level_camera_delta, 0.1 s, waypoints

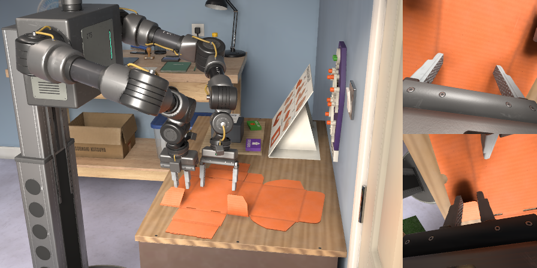R -75 735 1469, 6 98 20, 96 0 -28, 28. L 41 763 1512, -6 98 -19, -96 0 29, 96. Base. Camera 785, -1 36 93, 100 2 0

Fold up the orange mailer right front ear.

R506502498 L502496502499500500500
